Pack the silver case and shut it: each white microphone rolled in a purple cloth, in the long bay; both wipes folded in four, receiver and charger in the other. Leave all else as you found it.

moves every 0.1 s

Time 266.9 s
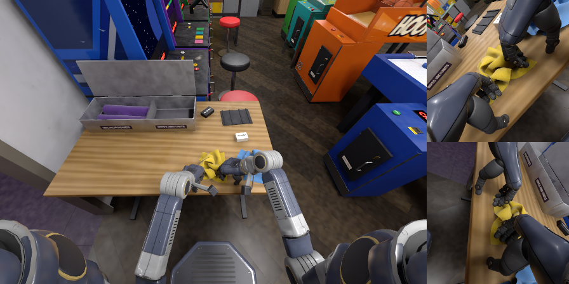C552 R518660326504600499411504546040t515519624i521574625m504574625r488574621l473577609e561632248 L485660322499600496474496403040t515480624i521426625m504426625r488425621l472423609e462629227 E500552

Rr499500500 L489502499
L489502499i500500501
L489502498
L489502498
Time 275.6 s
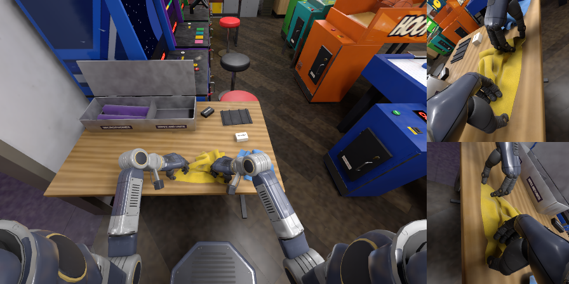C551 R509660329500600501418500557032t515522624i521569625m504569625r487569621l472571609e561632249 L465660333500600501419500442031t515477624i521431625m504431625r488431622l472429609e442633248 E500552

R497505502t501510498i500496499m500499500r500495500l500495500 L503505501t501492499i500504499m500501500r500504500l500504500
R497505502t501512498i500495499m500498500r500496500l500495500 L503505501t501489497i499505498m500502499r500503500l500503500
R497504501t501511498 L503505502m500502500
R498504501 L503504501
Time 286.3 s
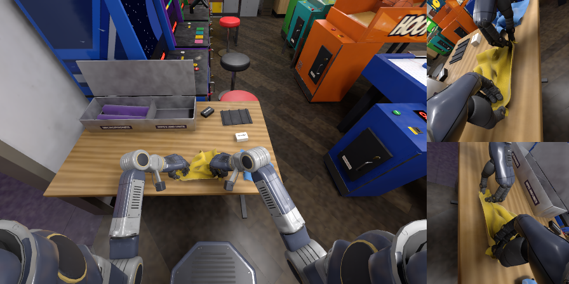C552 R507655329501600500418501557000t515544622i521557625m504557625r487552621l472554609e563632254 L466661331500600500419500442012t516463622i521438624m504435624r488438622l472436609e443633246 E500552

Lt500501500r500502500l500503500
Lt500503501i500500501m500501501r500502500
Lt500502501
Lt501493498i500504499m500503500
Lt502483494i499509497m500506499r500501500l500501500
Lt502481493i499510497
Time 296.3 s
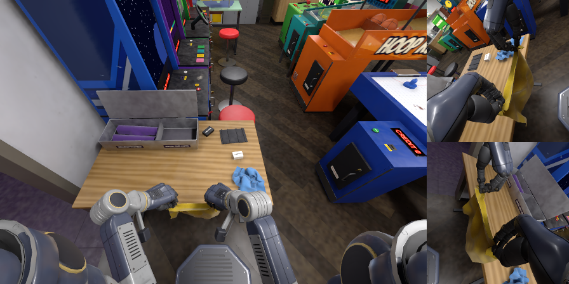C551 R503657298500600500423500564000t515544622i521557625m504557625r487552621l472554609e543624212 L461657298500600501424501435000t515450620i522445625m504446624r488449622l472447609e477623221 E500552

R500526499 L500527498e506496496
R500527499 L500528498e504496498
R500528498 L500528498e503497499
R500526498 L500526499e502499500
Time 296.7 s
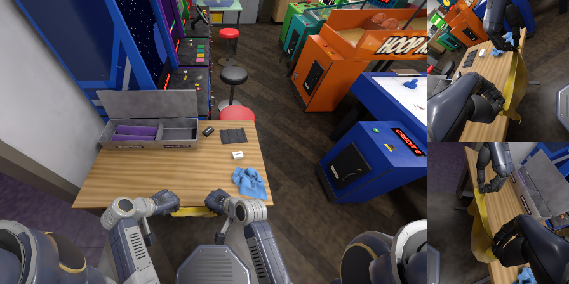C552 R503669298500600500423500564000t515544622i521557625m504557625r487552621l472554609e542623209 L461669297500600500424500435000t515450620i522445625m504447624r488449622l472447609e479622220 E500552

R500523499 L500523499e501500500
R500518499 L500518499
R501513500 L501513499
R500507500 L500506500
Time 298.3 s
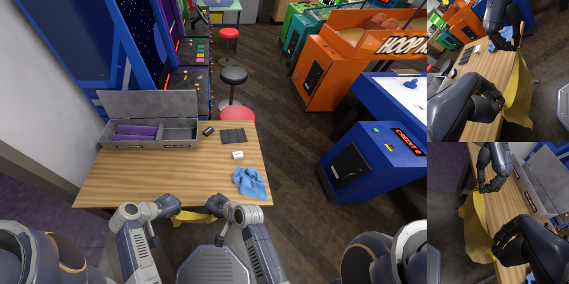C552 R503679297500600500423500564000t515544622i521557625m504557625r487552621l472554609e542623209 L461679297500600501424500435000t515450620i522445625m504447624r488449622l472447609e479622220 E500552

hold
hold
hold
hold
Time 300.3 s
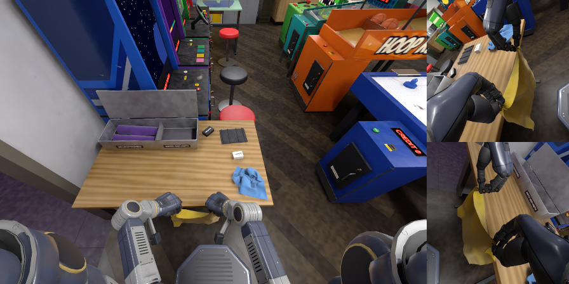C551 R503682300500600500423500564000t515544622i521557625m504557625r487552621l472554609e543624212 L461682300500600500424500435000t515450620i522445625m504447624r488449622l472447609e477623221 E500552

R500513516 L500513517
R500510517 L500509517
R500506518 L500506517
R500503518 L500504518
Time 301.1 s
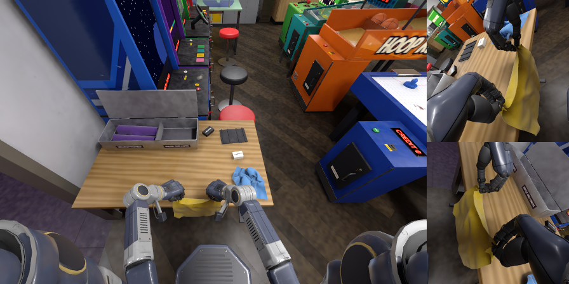C552 R503688317500600500423500564000t515544622i521557625m504557625r487552621l472554609e551632231 L461688317500600500424500435000t515450620i522445625m504447624r488449622l472447609e462630231 E500552

R500500521 L500500521
R500500521 L500500520
R499499520 L500499520
R500499520 L500499520
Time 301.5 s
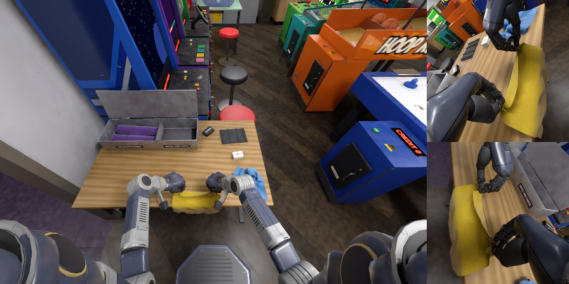C552 R502689327500600500423500564000t515544622i521557625m504556625r487552621l472554609e557633243 L461689326500600500424500435000t515450620i522445625m504447624r488449622l472447609e453632237 E500552

R500499520 L500499520
R500499520 L500499520
R500499520e512496528 L500499520
R500499520e511495527 L500499520
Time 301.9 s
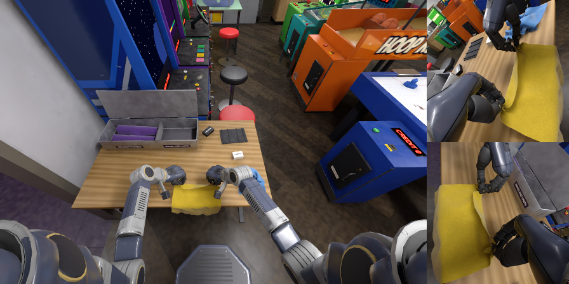C552 R502688336500600500423500564000t515544622i521557625m504556625r487552621l472554609e562632254 L461689336500600500424500435000t515450620i522445625m504447624r488449622l472447609e444633245 E500552

R501500518 L500499518
R500499515 L500499515e483497516
R500499511 L500499511
R500499507 L499499507
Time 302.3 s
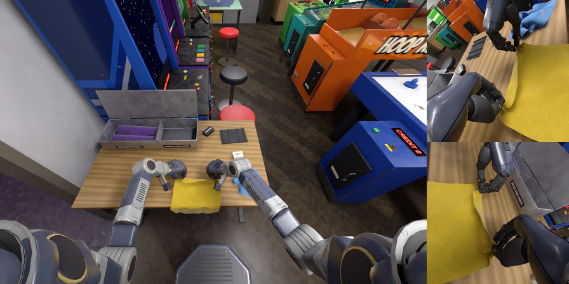C552 R502688343500600500423500564000t515544622i521557625m504556625r487552621l472554609e564630262 L460689343500600500424500435000t515450620i522445625m504447624r488449622l472447609e437632251 E500552

R500500503 L501499503
hold
hold
hold
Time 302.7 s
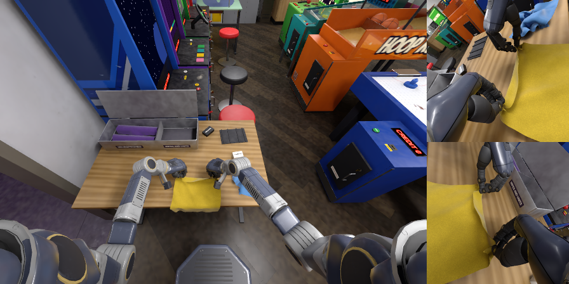C552 R502689344500600500423500564000t515544622i521557625m504556625r487552621l472554609e564630264 L461688344500600500424500435000t515450620i522445625m504447624r488449622l472447609e436631253 E500552

hold
hold
hold
hold
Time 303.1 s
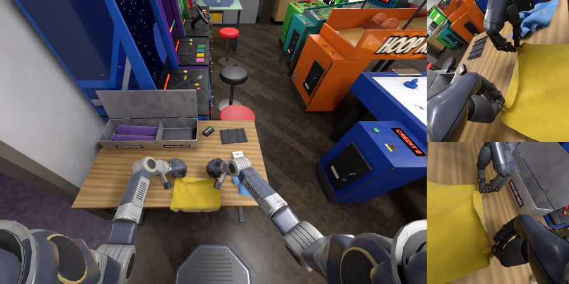C552 R502689344500600500423500564000t515544622i521557625m504556625r487552621l472554609e564630263 L461688344500600500424500435000t515450620i522445625m504447624r488449622l472447609e437631253 E500552

hold
hold
hold
hold
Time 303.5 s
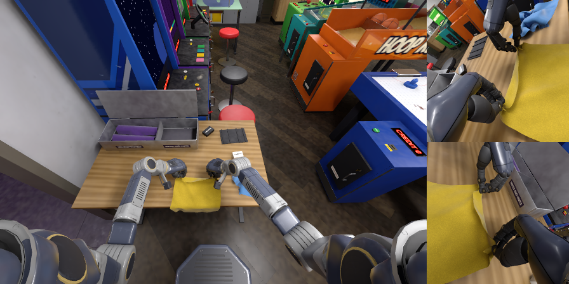C552 R502689344500600500423500564000t515544622i521557625m504556625r487552621l472554609e564630263 L461688344500600500424500435000t515450620i522445625m504447624r488449622l472447609e437631253 E500552

hold
hold
hold
hold
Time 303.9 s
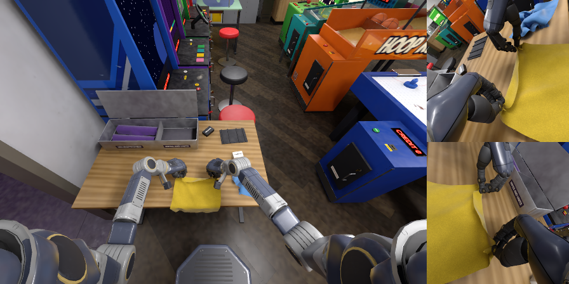C552 R502689344500600500423500564000t515544622i521557625m504556625r487552621l472554609e564630263 L461688344500600500424500435000t515450620i522445625m504447624r488449622l472447609e437631253 E500552

hold
hold
hold
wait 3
R501499500 L500500500
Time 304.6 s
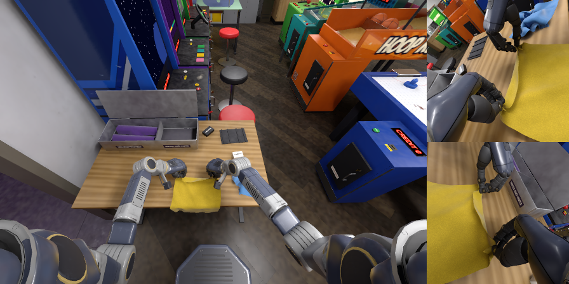C552 R502689344500600500423500564000t515544622i521557625m504556625r487552621l472554609e564630263 L461689344500600500424500435000t515450620i522445625m504447624r488449622l472447609e436631253 E500552

R500499503 L500500503
R500499508 L500499508
R500499514 L500499514
R500499518 L500499518
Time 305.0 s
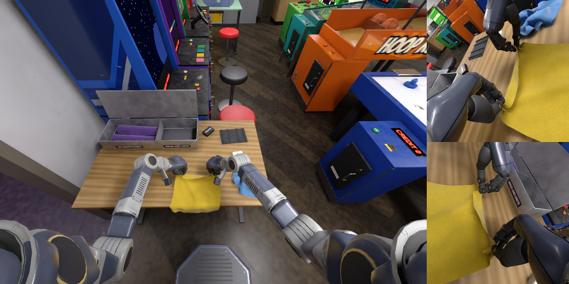C552 R502688349500600500423500564000t515544622i521557625m504556625r487552621l472554609e564628268 L460689349500600500424500435000t515450620i522445625m504447624r488449622l472447609e434630257 E500552

R500500519 L500499519
R500499519 L500499519
R500499519 L500499519
R501499519 L500499519
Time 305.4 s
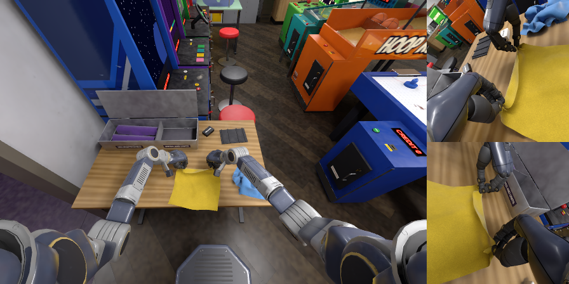C552 R502689357500600500423500564000t515544622i521557625m504556625r487552621l472554609e564625277 L460689357500600500424500435000t515450620i522445625m504447624r488449622l472447609e430627266 E500552

R501499519 L500499519
R500499519 L500499519
R500499517 L500499517
R500499514 L500498514
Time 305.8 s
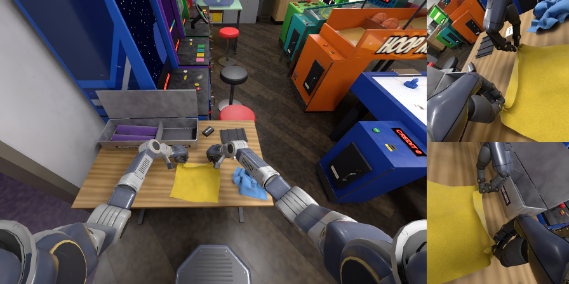C552 R502689366500600500423500564000t515544622i521557625m504556625r487552621l472554609e562620285 L460689365500600500424500435000t515450620i522445625m504447624r488449622l472447609e429623275 E500552

R500499510 L501498510
R501499506 L501499507
R501499502 L500499503
hold
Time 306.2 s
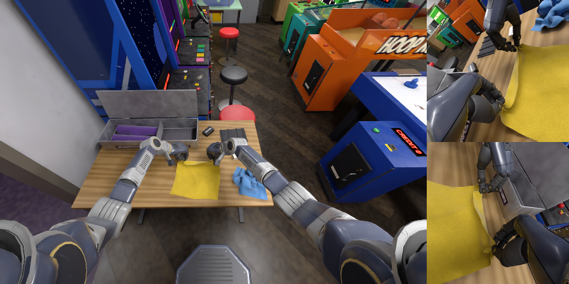C552 R502689369500600500423500564000t515544622i521557625m504556625r487552621l472554609e560618288 L460689369500600500424500435000t515450620i522445625m504447624r488449622l472447609e429621279 E500552

hold
hold
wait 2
R500497495500501500500 L500498496500501500500
R499496491 L500498493
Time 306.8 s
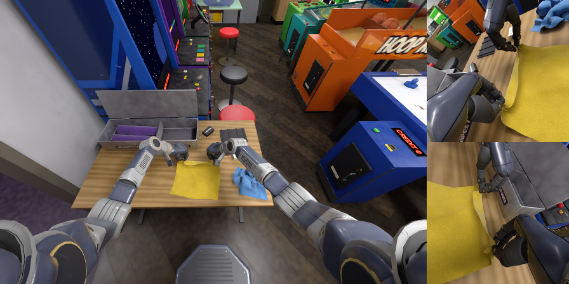C552 R502688367500600500423500564000t515544622i521557625m504556625r487552621l472554609e561618287 L460688368500600500423500436000t515450620i522445625m504447624r488449622l472447609e429621278 E500552

R499494486500502500500 L499497489500502500500
R499494482500503500500 L499496486500503500500
R499494481500503500500 L499497485500504500500
R498495481500503500500 L499498485500504500500
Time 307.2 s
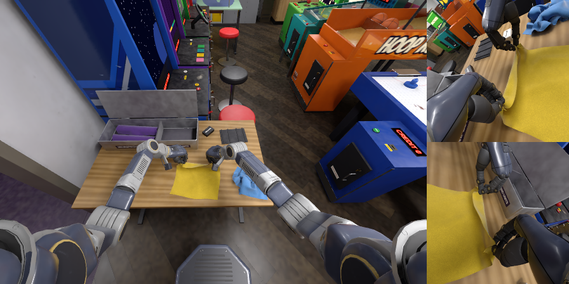C552 R501686361500600500426500567000t515544622i521557625m504556625r487552621l472554609e563623281 L460687362500600500420500439000t515450620i522445625m504447624r488449622l472447609e429624274 E500552

R498497482500503500500 L498498486500503501500
R498498482500503500500 L499499486500503500500
R498499481 L499500486
R498500481500501500500 L498501486
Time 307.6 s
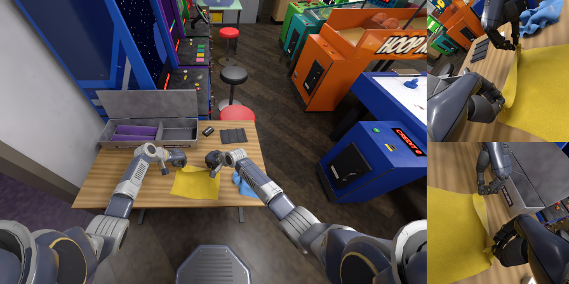C552 R500685353500600500429500570000t515544622i521557625m504556625r487552621l472554609e563626273 L459687357500600501418500442000t515450620i522445625m504447624r488449622l472447609e429626269 E500552

R498502481e502504487 L498502485
R498503481 L499503485
R499504482 L499504486
R498505481 L499504487
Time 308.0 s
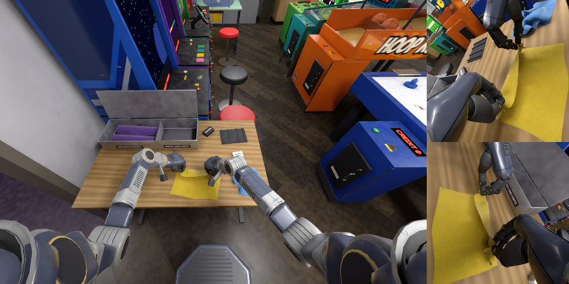C552 R499687345500600500429500570000t515544622i521557625m504556625r487552621l472554609e564629266 L458689351500600500419501442000t515450620i522445625m504447624r488449622l472447609e431628263 E500552

R498505482 L499504487
R498506483 L499505487
R499507483 L499505488
R499507484 L499506488
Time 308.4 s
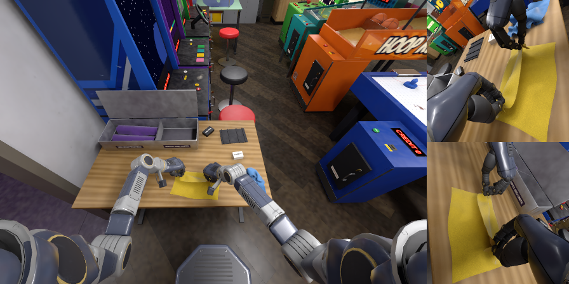C552 R498690338500600500429500570000t515544622i521557625m504556625r487552621l472554609e562631258 L457691346500600500418501442000t515450620i522445625m504447624r488449622l472447609e433630258 E500552

R499509484 L499507488
R498510485 L500508489
R498510487 L500508491
R499510489 L499508492
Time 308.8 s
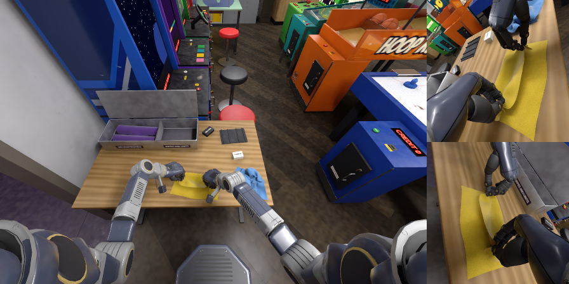C552 R498694333500600500429500570000t515544622i521557625m504556625r487552621l472554609e561632253 L457695342500600500418500442000t515450620i522445625m504447624r488449622l472447609e435631254 E500552

R500508491 L499506494
R501505494 L500503495
R501502496 L500501497
L500500498500500501500
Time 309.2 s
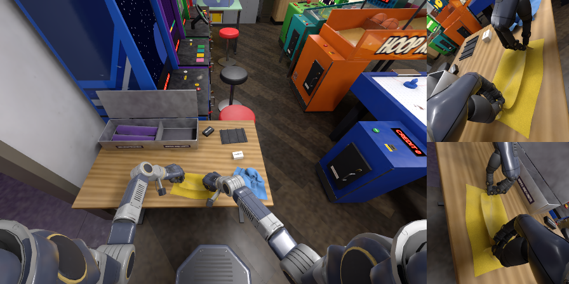C552 R498697330500600500429500570000t515544622i521557625m504556625r487552621l472554609e560632250 L457697340500600500419500442000t515450620i522445625m504447624r488449622l472447609e436631253 E500552

hold
R500500500
hold
hold
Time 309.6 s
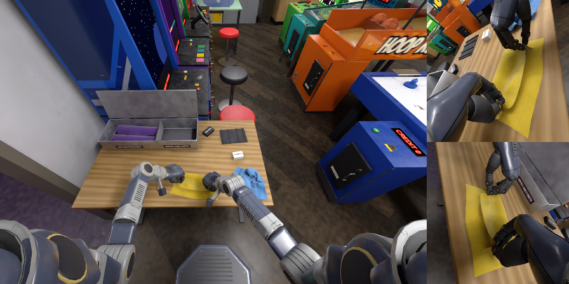C552 R497697331500600500429500570000t515544622i521557625m504556625r487552621l472554609e560632250 L457697340499600500419500442000t515450620i522445625m504447624r488449622l472447609e437631253 E500552

hold
R500500497 L500500498
R500501494 L500501495
R500502492 L500502492
R500503490 L499503490
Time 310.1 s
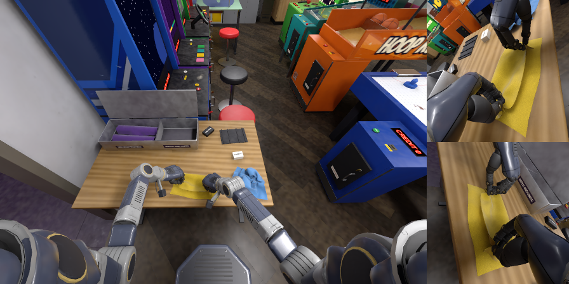C552 R497697329500600500429500570000t515544622i521557625m504556625r487552621l472554609e559633248 L457697339499600500418500442000t515450620i522445625m504447624r488449622l472447609e438632251 E500552

R499503490 L499504489
R499503490 L499503490
R499503491 L500503491
R499503492 L500503492
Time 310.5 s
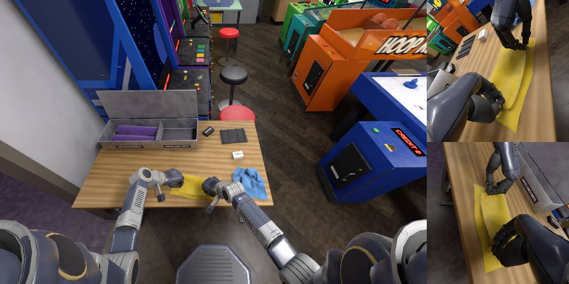C552 R497699325500600500429500570000t515544622i521557625m504556625r487552621l472554609e558633244 L456699335500600500419500442000t515450620i522445625m504447624r488449622l472447609e441632248 E500552

R500503493 L500502494
R500502495 L500501495
hold
hold
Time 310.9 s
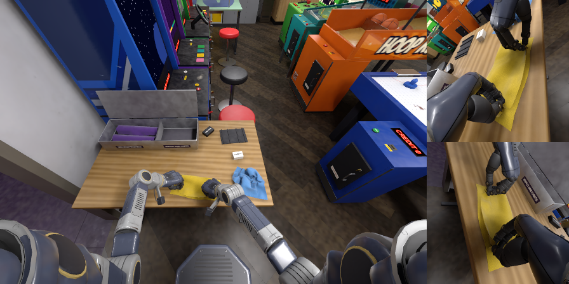C552 R496700323500600500429500570000t515544622i521557625m504556625r487552621l472554609e558633243 L456700333500600500419500442000t515450620i522445625m504447624r488449622l472447609e442632246 E500552

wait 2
Rt502514494i499489496m501496498r500502501l500502501 Lt502491496i498510496m500502499r499498500l500498501
Rt501500499i500500499m500504500r500509501l499508501 Lt501506501i499499499m500494501r499491501l498492501
Rt500484502i500511500m500513500r500514500l500516501 Lt500522504i500486500m500484501r499481501l499485501
Rt500478502i500515500m500513500r500518500l501514500 Lt500528504i500487500m500484501r501484500l500483500
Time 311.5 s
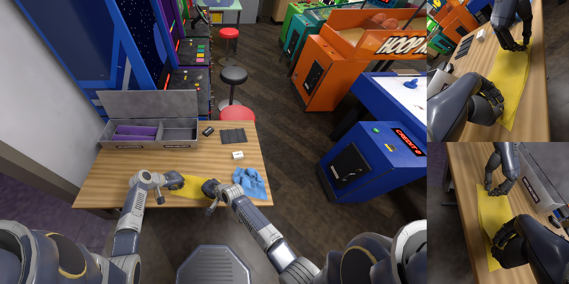C552 R496700323500600500429500570012t516536623i521562625m504564625r487563622l472565610e558633243 L456700333499600500419500442011t515463622i521438625m504436625r487436622l471436610e442632246 E500552

Rt499479503i500514501m500512501r501512500l501509499 Lt500522503i500486501m500487501r501492499l501488499
Rt499489501m500505500r500507500l501507499 Lr500494499l501492499
Ri500502500m500502500
hold
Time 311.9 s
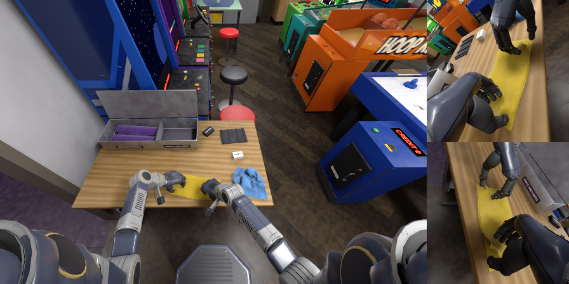C552 R496700323500600500429500570036t515521624i521572625m504572625r487572622l473574609e558633243 L456700333499600500419500442036t515479624i521428626m504428625r487428621l472425609e442632246 E500552

Rl500501500
hold
Rt500501500
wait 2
R501492499t500493500i500507500m500507500r500507500l500507500 L500493499
R501484499 L499486499
R500484499500498500500m500506500 L497481499
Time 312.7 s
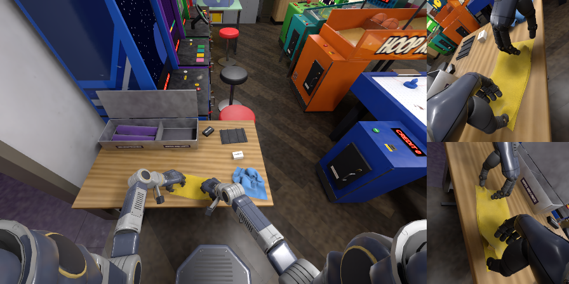C552 R497697323500600500429500570046t515517624i521578625m504577625r487578622l473580609e557633241 L456697333499600500419500442036t515479624i521428626m504428625r487427621l472425609e442632246 E500552

R500487499500495500500l500502500 L496478499
R501492500500492500500 L495481499500499500500
R501497501500490500500 L493486499500497500500
R501500502500489500500 L490488499500497500500
